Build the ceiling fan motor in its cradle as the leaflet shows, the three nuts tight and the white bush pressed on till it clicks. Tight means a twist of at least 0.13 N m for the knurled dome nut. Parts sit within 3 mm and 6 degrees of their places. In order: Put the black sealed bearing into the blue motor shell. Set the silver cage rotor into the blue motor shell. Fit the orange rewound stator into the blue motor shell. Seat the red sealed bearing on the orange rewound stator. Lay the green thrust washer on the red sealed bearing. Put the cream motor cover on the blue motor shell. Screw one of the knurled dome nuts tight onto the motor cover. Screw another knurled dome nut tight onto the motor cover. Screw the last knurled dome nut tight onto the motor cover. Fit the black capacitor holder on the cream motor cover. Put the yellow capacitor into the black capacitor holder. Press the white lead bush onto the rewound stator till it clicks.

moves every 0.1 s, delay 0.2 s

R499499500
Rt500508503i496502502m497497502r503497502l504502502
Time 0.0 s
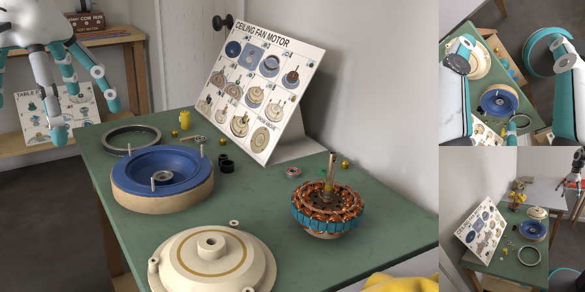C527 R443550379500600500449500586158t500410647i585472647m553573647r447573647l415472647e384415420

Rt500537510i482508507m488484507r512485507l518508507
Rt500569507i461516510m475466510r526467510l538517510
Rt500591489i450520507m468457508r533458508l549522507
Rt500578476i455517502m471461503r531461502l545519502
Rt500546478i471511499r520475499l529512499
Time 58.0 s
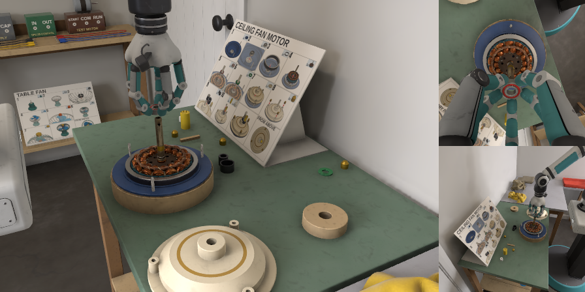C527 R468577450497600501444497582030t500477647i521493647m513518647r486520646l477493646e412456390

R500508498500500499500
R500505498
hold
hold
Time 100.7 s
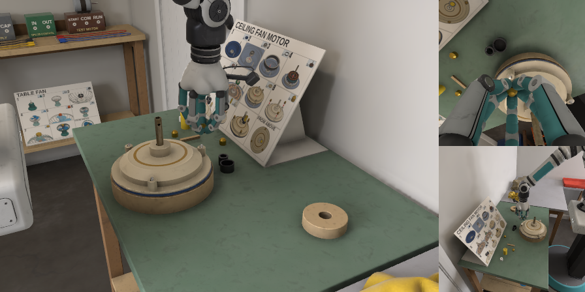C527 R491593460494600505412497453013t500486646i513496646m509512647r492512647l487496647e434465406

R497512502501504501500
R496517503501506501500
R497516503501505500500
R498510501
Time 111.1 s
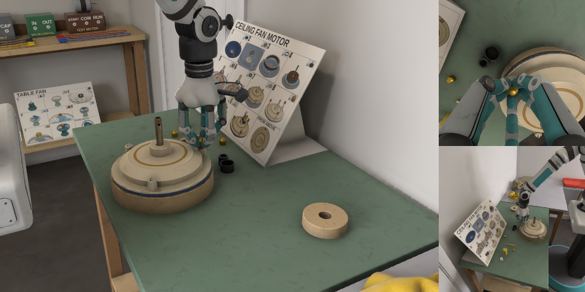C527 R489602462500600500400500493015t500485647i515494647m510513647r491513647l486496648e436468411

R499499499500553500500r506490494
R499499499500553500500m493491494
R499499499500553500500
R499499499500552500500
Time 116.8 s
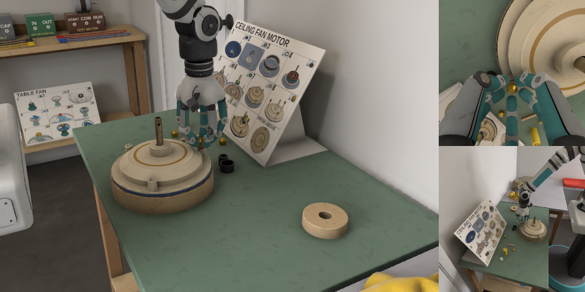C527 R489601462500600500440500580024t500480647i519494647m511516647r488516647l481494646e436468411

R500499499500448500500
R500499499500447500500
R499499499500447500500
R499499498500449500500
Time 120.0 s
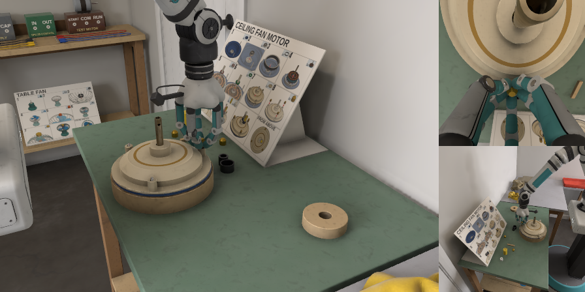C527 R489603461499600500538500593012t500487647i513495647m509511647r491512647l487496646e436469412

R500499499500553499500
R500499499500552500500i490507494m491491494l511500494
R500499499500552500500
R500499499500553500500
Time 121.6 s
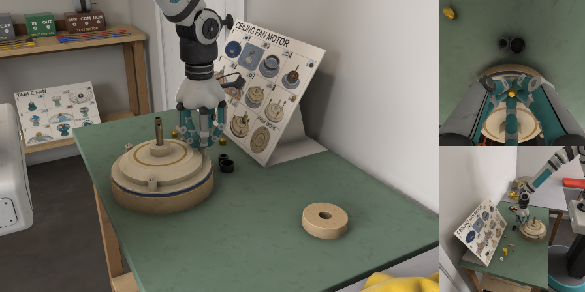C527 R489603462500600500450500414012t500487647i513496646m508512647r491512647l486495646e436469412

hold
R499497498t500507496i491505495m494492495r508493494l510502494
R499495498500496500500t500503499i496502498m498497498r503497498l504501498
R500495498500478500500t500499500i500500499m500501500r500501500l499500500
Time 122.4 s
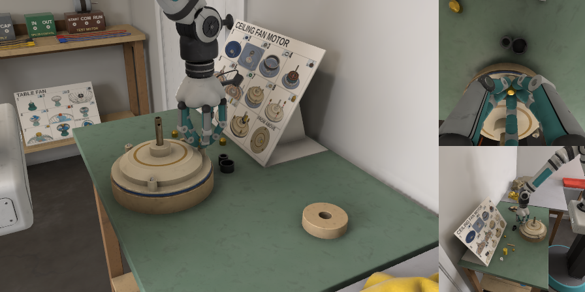C527 R490602461500600500476500403016t500484648i514496646m508513647r490513647l484494647e436468411

R499499499500448500500t500495499i505498499m503503499r497504499l495499499
R499499499500448500500t500495499i505498500m503503500r498504500
R500499499500448500500i503499500r499502500l497500500
R500499499500448500500t500499500l500500501
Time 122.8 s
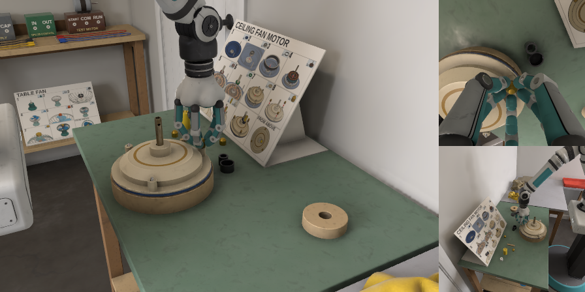C527 R489602462500600500544500410019t500483647i516495646m510514647r489514647l483494646e436468411

R500499499500448501500
R499499498500448501500t500501500r501500500
R499499498501448500500
R500499499501448500500
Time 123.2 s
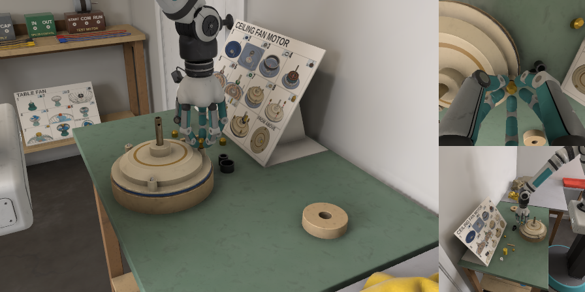C527 R489602462500600499597500477025t500479646i519494646m512516647r488516646l481494647e436468411

R500499499500448500500
R500500499500448500500
R499499499500449500500
R499499499500449500500
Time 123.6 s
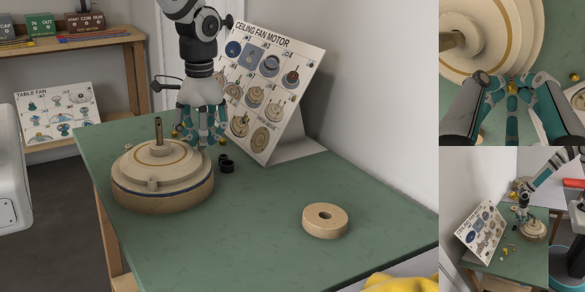C527 R489602461500600500585500553024t500480646i519494646m512516647r488517646l481494647e436468411

R500499499500448500500
R500499499500448500500
R500499499500448500500
R499499499500448500500
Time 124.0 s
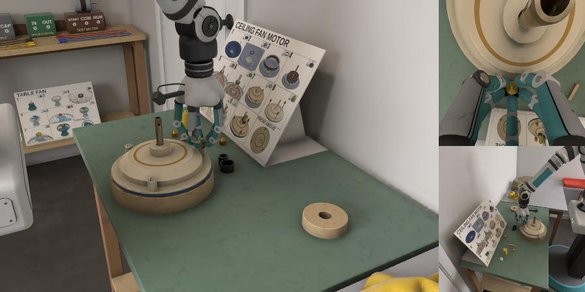C527 R489602462500600500522500597024t500480646i519494646m512516647r488517646l481494647e436468411

R499499499500448500500
R500499499500448500500
R500499498500448500500
R500499498500448500500
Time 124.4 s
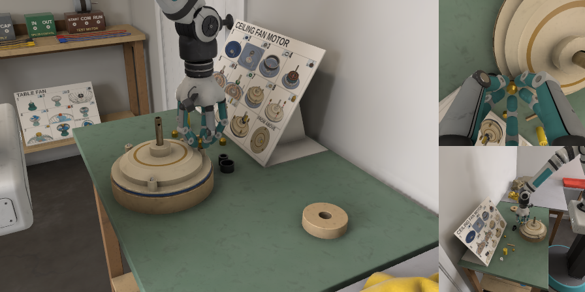C527 R489602462500600500455500589024t500480646i519494646m512516647r488517646l481494647e436468411

R499499499501449500500
R499499499500449500500
R499499498500448500500
R500499499500448500500
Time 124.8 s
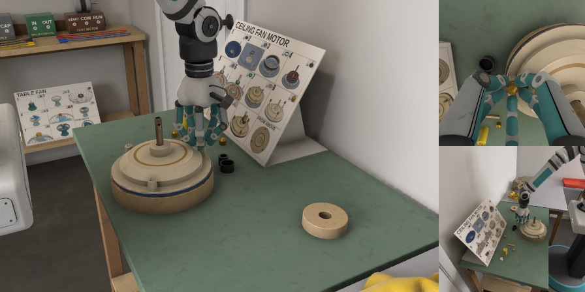C527 R489602462500600500403500522024t500480646i519494646m512516647r488517646l481494647e436468411

R500499499500452500500
R499499499500470500500
R499499499500489500500
hold
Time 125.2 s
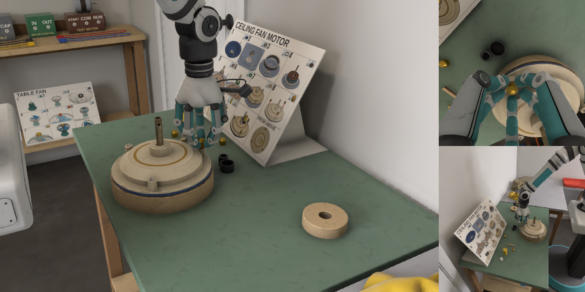C527 R489602462500600499412500452024t500480646i519494646m512516647r488517646l481494647e436468411

hold
R500500498t500501500i499500500m499498500r501499500l502501500
R500501498501501501500t500504500i496501500m497496500r502496500l505502500
R500501499t500504500l505502500
R500501499501504500500t500504500i496501500m497495500r503496500l506502500
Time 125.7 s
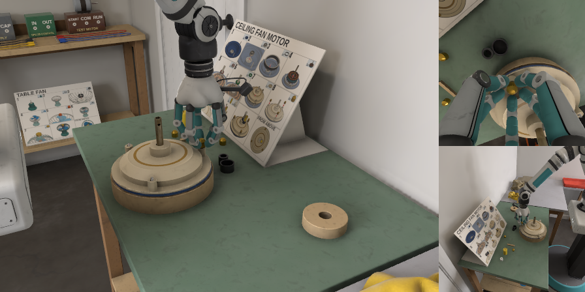C527 R489602462500600499414500448024t500480646i519494646m512516647r489516646l481494647e436468411

R500500499500522500500t500504500i496501500m497495500r503496500l506502500
R500499498500541500500t500504500i496501500m499499499r503496500l501500499
R500500499500550500500t500499500i495501500r500499500
R500500499500553500500t500502499i497501499m496495497r502495498l507501497
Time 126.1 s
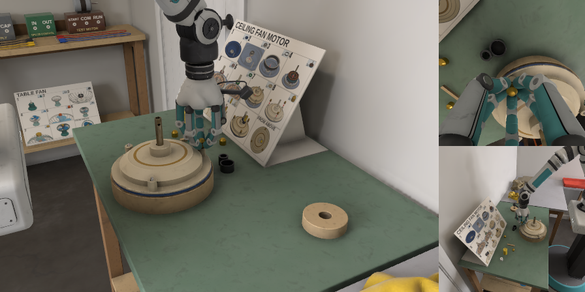C527 R489603462499600500408499462015t500484647i515495646m510512648r491513647l486496648e436469412

R500500499500553500500t500506497i494503496m493491495r505491494l512503495
R500499499500552500500t500509496i490504493m491488493r507488492l515504493
R500499499499552500500
R500499499499553500500t500507496m491489493
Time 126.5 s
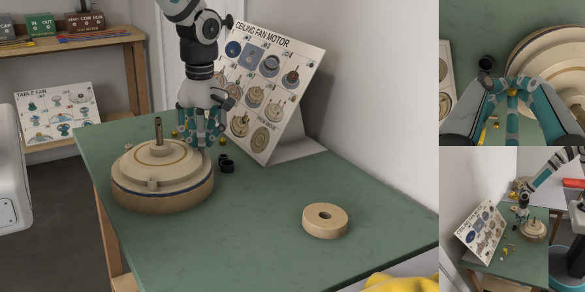C527 R489603461499600501407499538014t500485647i514495647m509512647r492513648l487496647e436469411

R500499499500553500500i490505494
R500499499500553500500r506490494
R500499498500553500500
R500499499500552500500
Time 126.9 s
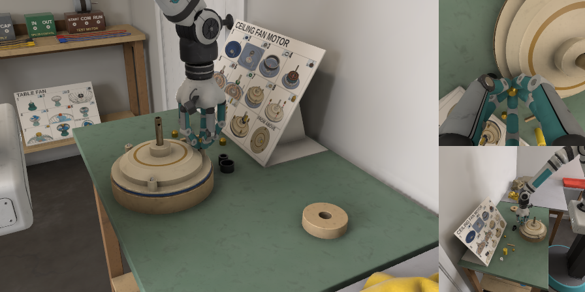C527 R489603462500600500462500593012t500486647i513494647m509511647r493512647l487496647e436469412

R500499499500552500500
R500499499500553500500i491506494m490490492r505490494l514503492
R500499499500553500500
R500499499500553500500
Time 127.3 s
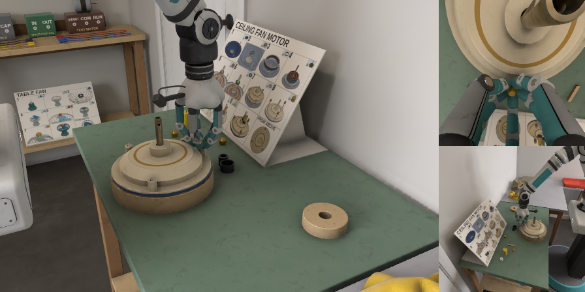C527 R489603461500600500540500592012t500486646i513494647m509511647r493512647l487496647e436469412

R499499499500553500500
R499499499501552500500
R500499499501552500500
R500499499500553501500
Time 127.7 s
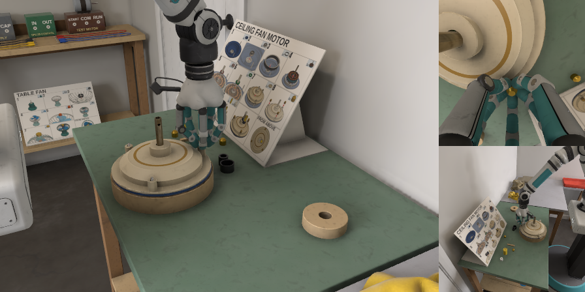C527 R489603461500600500590500544012t500485647i513494646m509510647r493512647l487496647e436469412

R500499499500553501500
R500499499500553500500
R500499499500552500500
R500499499500552500500
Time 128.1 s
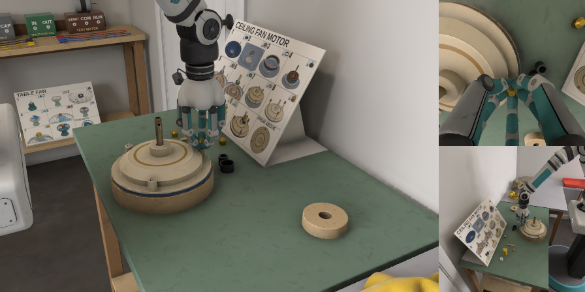C527 R489603461499600500591501458012t500485647i513494646m509511647r492512647l487496648e437469412

R500499499500553500500i492506495r505491495l515504491
R500499499500553500500
R500499499500552500500
R500499499499552500500
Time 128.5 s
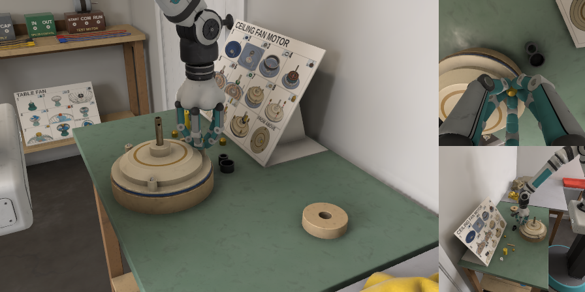C527 R489603461499600500542501409012t500485647i513494646m508511647r492512647l487496648e437469412

R500499499499553500500
R500499499500539500500
R500499499500517500500
R500499499500504499500i493505496m491488492l516504491
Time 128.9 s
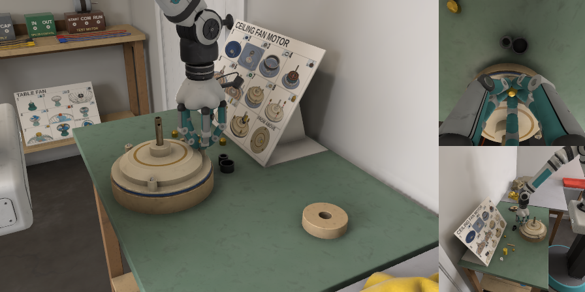C527 R489603462499600500456499410012t500486646i513495646m508511647r492512647l487496647e437469412

hold
hold
Ri493504496r505491495l515504491
R500497499t500503498i497502498m496494496r502496497l507502496
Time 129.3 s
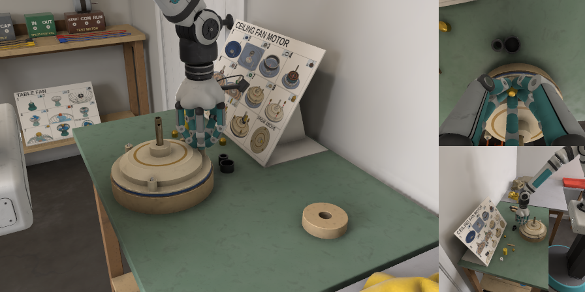C527 R489603462500600500442500418013t500486646i514495646m509511647r492512647l487496647e436469412

R500496499500496500500t500499500i501500500m499500500r500500501l500500501
R500496498500478500500m500501500r500501500l499500500
R500496498501459500500i501500500
R499498499501450500500t500499500m501500499r500500499l500500499
R499499499500448500500t500498500i502499500m501500499r499501499l500500499
